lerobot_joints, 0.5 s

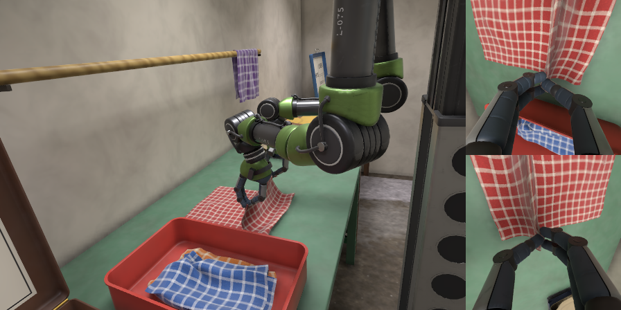R joints -6 -15 105 3 -111 8, 366 -193 100, 33 -1 -94, 94 -2 33, 0, tips 0 -7 144, 12 2 146, -12 3 146. L joints -34 -6 96 12 -108 35, 369 26 99, 32 -1 -95, -95 2 -32, 0, tips 0 6 144, 12 -4 146, -12 -3 145. Torso joints 782. Base. Camera 39 716 521, 44 -84 -33, -90 -43 -10
{"right_j1.pos": -5.8, "right_j2.pos": -15.3, "right_j3.pos": 105.3, "right_j4.pos": 2.7, "right_j5.pos": -110.7, "right_j6.pos": 7.7, "right_grip.pos": 0, "right_thumb_x.pos": 0.0, "right_thumb_y.pos": -7.2, "right_thumb_z.pos": 144.1, "right_index_x.pos": 11.5, "right_index_y.pos": 2.2, "right_index_z.pos": 145.8, "right_middle_x.pos": -11.5, "right_middle_y.pos": 2.7, "right_middle_z.pos": 145.8, "left_j1.pos": -34.4, "left_j2.pos": -5.6, "left_j3.pos": 96.3, "left_j4.pos": 12.1, "left_j5.pos": -108.2, "left_j6.pos": 35.4, "left_grip.pos": 0, "left_thumb_x.pos": 0.0, "left_thumb_y.pos": 5.7, "left_thumb_z.pos": 144.3, "left_index_x.pos": 11.5, "left_index_y.pos": -3.7, "left_index_z.pos": 146.0, "left_middle_x.pos": -11.5, "left_middle_y.pos": -2.5, "left_middle_z.pos": 145.3, "t1.pos": 781.8, "forward.pos": 0.0, "left.pos": 0.0, "turn_left.pos": 0.0}

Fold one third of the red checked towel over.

{"right_j1.pos": -4.6, "right_j2.pos": -6.1, "right_j3.pos": 90.4, "right_j4.pos": 2.7, "right_j5.pos": -110.5, "right_j6.pos": 6.3, "right_grip.pos": 0, "right_thumb_x.pos": 0.0, "right_thumb_y.pos": 20.9, "right_thumb_z.pos": 126.5, "right_index_x.pos": 11.5, "right_index_y.pos": -21.0, "right_index_z.pos": 132.0, "right_middle_x.pos": -11.5, "right_middle_y.pos": -19.2, "right_middle_z.pos": 132.8, "left_j1.pos": -29.9, "left_j2.pos": 2.8, "left_j3.pos": 80.4, "left_j4.pos": 12.9, "left_j5.pos": -106.7, "left_j6.pos": 30.0, "left_grip.pos": 0, "left_thumb_x.pos": 0.0, "left_thumb_y.pos": -22.2, "left_thumb_z.pos": 125.7, "left_index_x.pos": 11.5, "left_index_y.pos": 20.0, "left_index_z.pos": 132.0, "left_middle_x.pos": -11.5, "left_middle_y.pos": 19.1, "left_middle_z.pos": 132.6, "t1.pos": 781.8, "forward.pos": 0.1, "left.pos": -0.1, "turn_left.pos": 0.0}
